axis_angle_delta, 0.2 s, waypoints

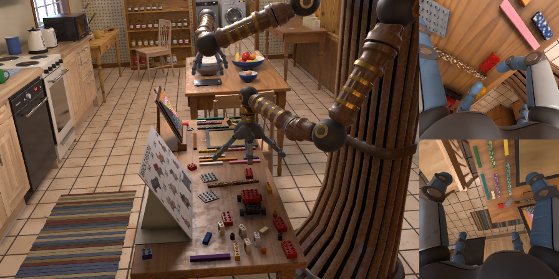R 259 -852 1074, 0 0 -100, 98 18 0, 195, tips 0 -110 179, 109 0 179, 0 109 179, -109 0 179. L 399 -157 838, 0 0 -100, -41 -91 0, 51, tips 0 35 165, 144 0 159, 0 -35 165, -146 0 157. Base. Camera 1150 1199 1598, -36 -85 -39, -91 41 -4

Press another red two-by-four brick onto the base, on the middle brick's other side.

right position: 0.0 0.0 0.0; thumb: 0.0 0.0 0.0; index: 0.0 0.0 0.0; middle: 0.0 0.0 0.0; ring: 0.0 0.0 0.0
left position: 0.0 0.0 -0.7; rotation: -0.77 -0.58 0.25 0.4; gripper: 5.1; thumb: 0.0 0.0 0.0; index: 0.1 0.0 -0.2; middle: 0.0 0.0 0.0; ring: 0.0 0.0 0.0
base: 0.0 0.0 0.0
